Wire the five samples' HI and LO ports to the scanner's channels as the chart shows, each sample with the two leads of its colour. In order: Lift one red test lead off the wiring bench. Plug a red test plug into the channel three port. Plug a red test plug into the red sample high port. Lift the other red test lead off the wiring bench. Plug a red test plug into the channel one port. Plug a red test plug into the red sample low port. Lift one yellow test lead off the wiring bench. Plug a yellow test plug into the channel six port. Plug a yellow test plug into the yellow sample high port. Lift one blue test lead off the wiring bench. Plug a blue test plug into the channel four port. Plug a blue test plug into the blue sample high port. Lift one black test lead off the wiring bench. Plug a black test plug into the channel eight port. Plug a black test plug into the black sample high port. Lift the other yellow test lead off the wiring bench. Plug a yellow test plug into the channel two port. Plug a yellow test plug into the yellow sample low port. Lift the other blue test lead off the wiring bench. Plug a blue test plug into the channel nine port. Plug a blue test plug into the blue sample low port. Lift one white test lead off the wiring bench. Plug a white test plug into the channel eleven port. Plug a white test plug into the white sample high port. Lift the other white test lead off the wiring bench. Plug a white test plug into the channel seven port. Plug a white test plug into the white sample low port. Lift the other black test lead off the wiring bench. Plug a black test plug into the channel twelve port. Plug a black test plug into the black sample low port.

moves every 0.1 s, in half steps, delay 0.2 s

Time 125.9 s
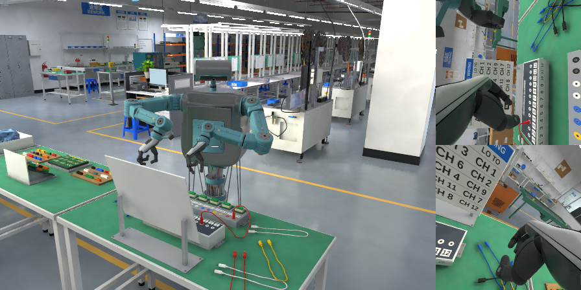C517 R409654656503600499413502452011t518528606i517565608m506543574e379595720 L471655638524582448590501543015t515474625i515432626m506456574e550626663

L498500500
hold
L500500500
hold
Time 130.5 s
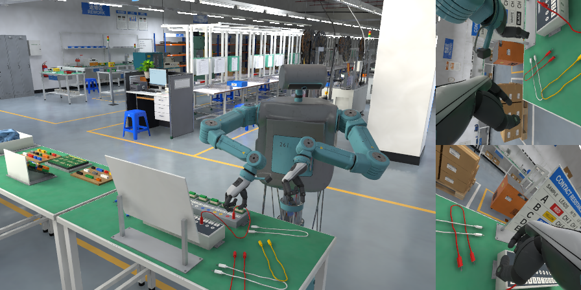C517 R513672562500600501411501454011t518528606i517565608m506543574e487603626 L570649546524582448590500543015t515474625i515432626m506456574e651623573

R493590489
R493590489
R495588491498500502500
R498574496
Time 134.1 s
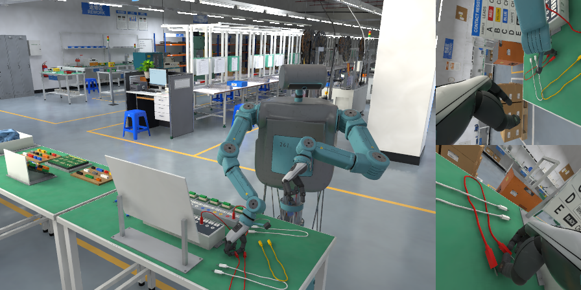C517 R513715555500600500411500455001t518534606i519557606m506543570e507628622 L570648545524582448590500543015t515474625i515432626m506456574e651623573

R500460500
R502442504t502519488i503484490m500500497
R505424509500498500500e460450501
R508408517498494504500e453440504
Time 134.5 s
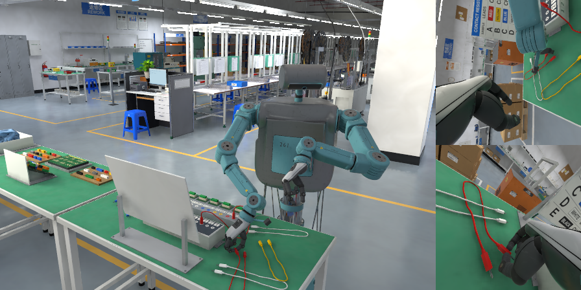C517 R513710555500600500411500455000t517535607i519556608m506543567e504625622 L570649545524582448590500543015t515474625i515432626m506456574e651623573

R511400522495490505500t503518488m500501498e453440508
R513396524495486507500e458442511
R515396522495484507500e465442510
R518396518493484509500e473444509
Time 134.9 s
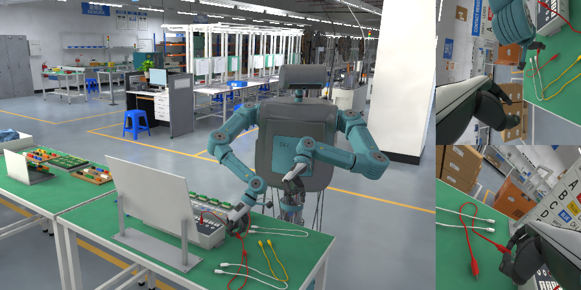C517 R514694557498600498412497453000t517536606i519557608m506543565e494614623 L570649545524582448590500543015t515474625i515432626m506456574e651623573

R518398514495486509500e479446508
R517396510495486507500e485440504
R517396506495486507500
R518396500493486507500
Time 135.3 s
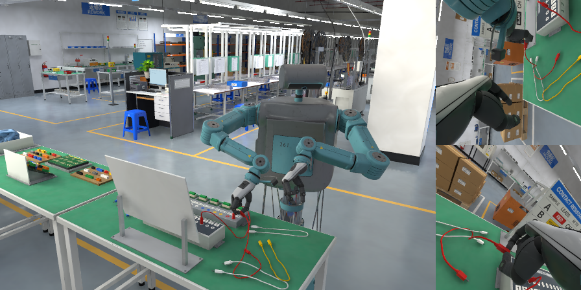C517 R517672561493599492418489443000t518536606i519557608m506544563e488602625 L570648545524582448590500543015t515474625i515432626m506456574e651623573

R517396492493486507500
R516396486495486509500e502444502
R514396482495486509500e508440501
R515398476493484509500e508444503
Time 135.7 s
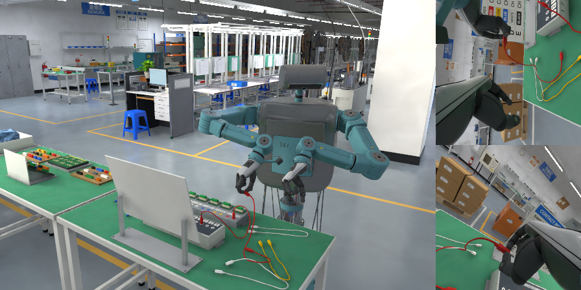C517 R521650562488598486425482436000t518536606i519557608m506544563e486591626 L570648545524582448590500543015t515474625i515432626m506456574e651623573

R512400471493484507500e509446505
R510402467493484507500
R509400463491484509500
R509400463489482511500
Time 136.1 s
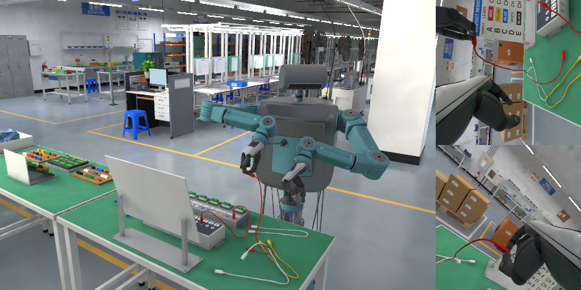C517 R524626557483596479435473429000t518536606i519557608m506544563e488579626 L570649545524582448590500543015t515474625i515432626m506456574e651623573

R506412468491484509500e509462507
R502430480e509468505
R501444490491498505500e507472507
R502452498480500512500 L500502500
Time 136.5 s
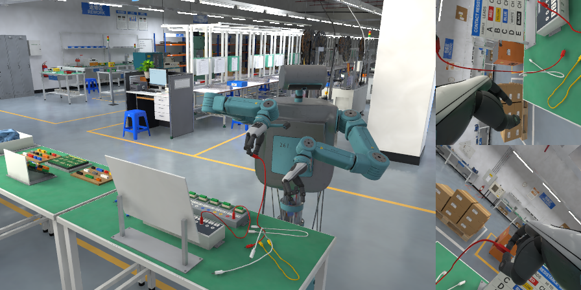C517 R526605549480594471446465423000t518536606i519557608m506544563e490570627 L570648545524582448590500543015t515474625i515432626m506456574e651623573

R502454502472500519500
R502454504469500522500
R502454504469500522500 L495502509
R503452504469500520500t504517489i503483488m500501499 L485506526
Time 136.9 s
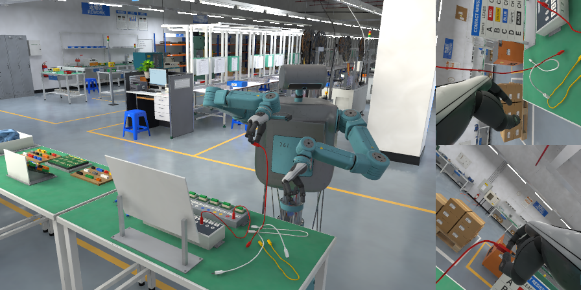C517 R526594547473588460450452428000t518536606i519557608m506544563e492565629 L570649545524582448590500543015t515474625i515432626m506456574e651623573

R503446504469500520500 L465512536
R502442504471500521500e509476507 L444518533
R502444502476500517500e509474509 L430524526
R500452502480500514500 L426528525
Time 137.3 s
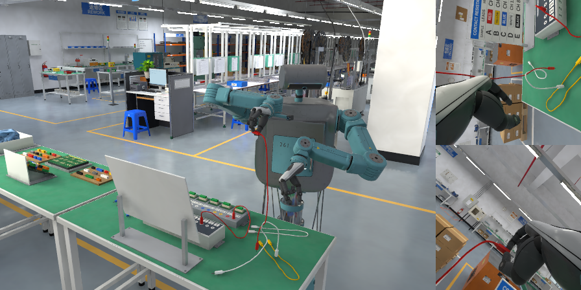C517 R526583548461571442460430441000t518536606i519557608m506545562e492562630 L567650550524582448590500543015t515474625i515432626m506456574e647625574

R500466500487500508500 L428528529
L431530534
R500496500 L435532538
L437536541e440508529
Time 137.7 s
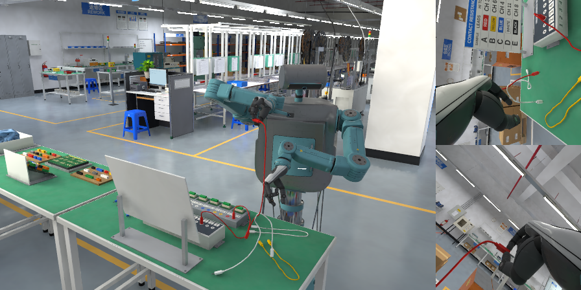C517 R526572548454558432468418452000t518536606i518557608m506545562e494558631 L552655555525582448590500543015t515474625i515432626m506456574e632627577

L441532521e447494520
L447526486e457472505
L458518461500498502500e468460496
L473508454e481464494
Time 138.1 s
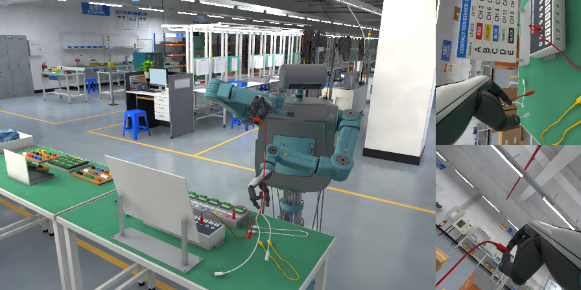C517 R526572548454557432468418453000t518536606i518557608m506545562e494558631 L539662562525582448590500543015t515474625i515432626m506456574e619628582

L486500466
hold
L500500496500502500500
hold
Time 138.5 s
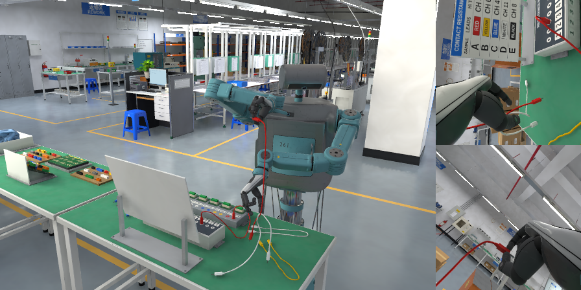C517 R526572548454557432468418453000t518536606i518557608m506545562e494558631 L532665555525582448590500544015t515474625i515432626m506456574e614622582

hold
hold
hold
hold
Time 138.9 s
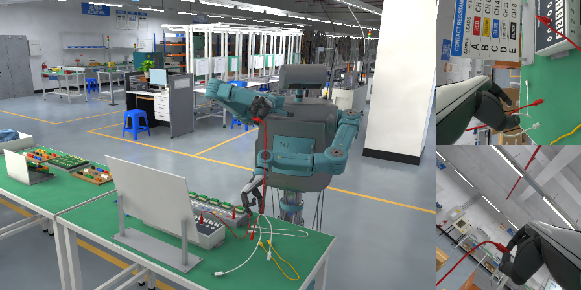C517 R526572548454557432468418453000t518536606i518557608m506545562e494558631 L532665554525582448590500543015t515474625i515432626m506456574e615622582

hold
hold
hold
hold
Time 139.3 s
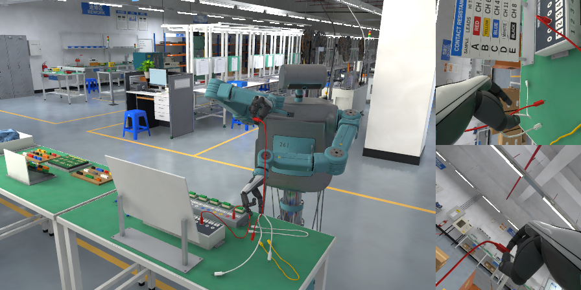C517 R526572548454557432468418453000t518536606i518557608m506545562e494558631 L532665554525582448590500543015t515474625i515432626m506456574e615622582

hold
hold
hold
hold
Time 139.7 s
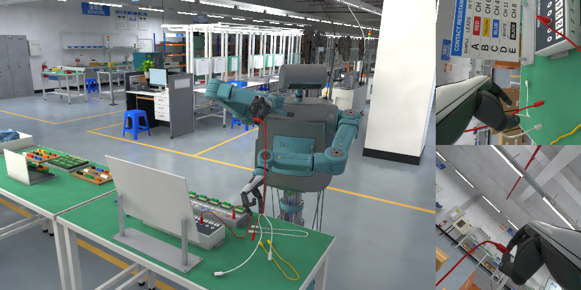C517 R526572548454557432468418453000t518536606i518557608m506545562e494558631 L532665554525582448590500543015t515474625i515432626m506456574e615622582

hold
hold
hold
hold
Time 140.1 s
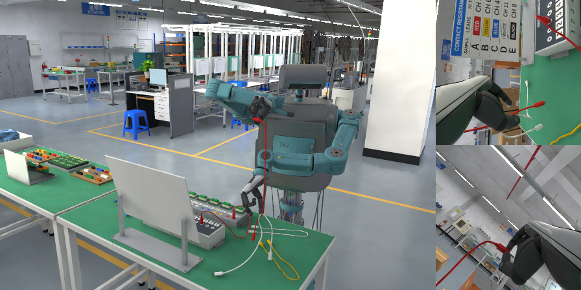C517 R526572548454557432468418453000t518536606i518557608m506545562e494558631 L532665554525582448590500543015t515474625i515432626m506456574e615622582

hold
hold
hold
hold
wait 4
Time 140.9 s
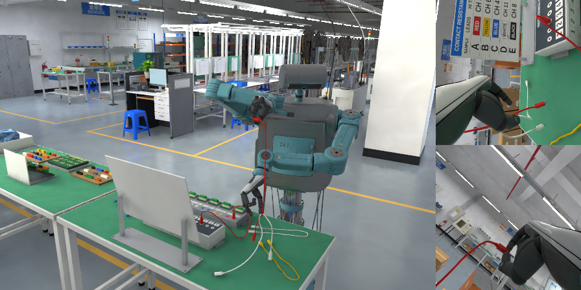C517 R526572548454557432468418453000t518536606i518557608m506545562e494558631 L532665554525582448590500543015t515474625i515432626m506456574e615622582

hold
hold
hold
hold
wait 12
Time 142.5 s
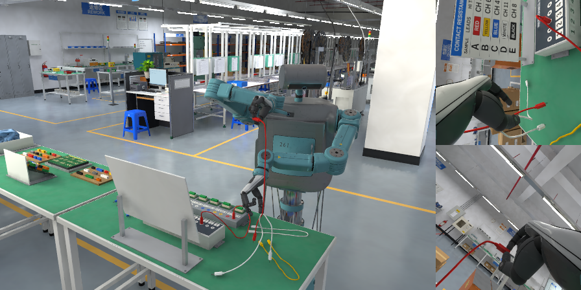C517 R526572548454557432468418453000t518536606i518557608m506545562e494558631 L532665554525582448590500543015t515474625i515432626m506456574e615622582

hold
hold
hold
hold
Rt503517490
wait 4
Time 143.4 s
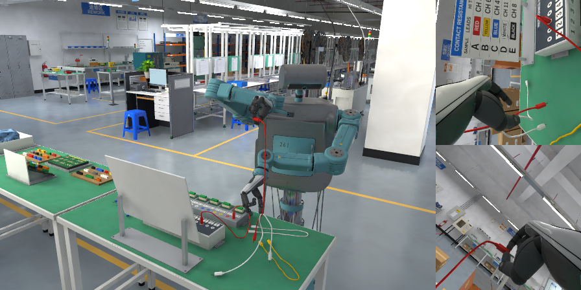C517 R526572548454557432468418453000t518536606i518557608m506545562e494558631 L532665554525582448590500543015t515474625i515432626m506456574e615622582

hold
hold
hold
hold
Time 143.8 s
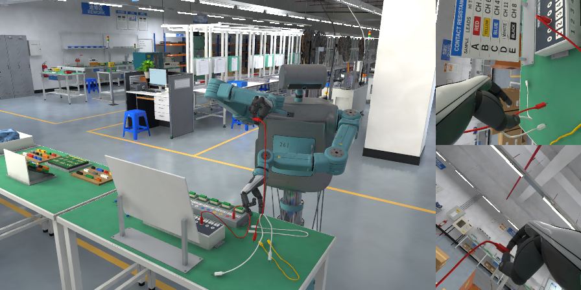C517 R526572548454557432468418453000t518536606i518557608m506545562e494558631 L532665554525582448590500543015t515474625i515432626m506456574e615622582

hold
hold
hold
hold
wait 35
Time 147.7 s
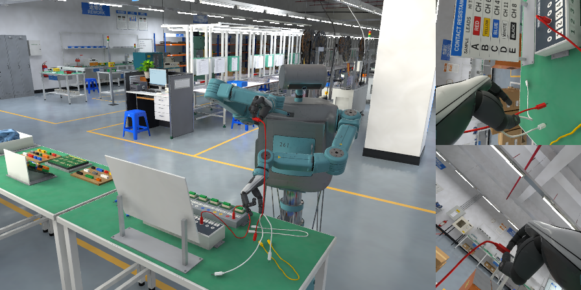C517 R526572548454557432468418453000t518536606i518557608m506545562e494558631 L532665554525582448590500543015t515474625i515432626m506456574e615622582

hold
hold
hold
hold
hold
Ri504483487
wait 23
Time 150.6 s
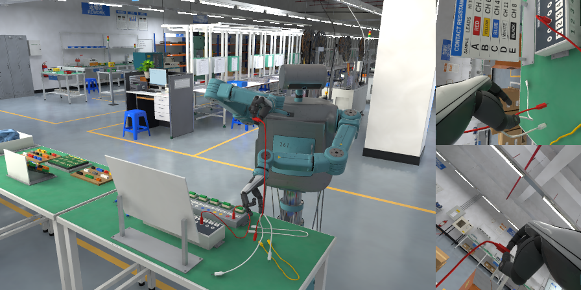C517 R526572548454557432468418453000t518536606i519557608m506545562e494558631 L532665554525582448590500543015t515474625i515432626m506456574e615622582

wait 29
Rt502516491
hold
hold
hold
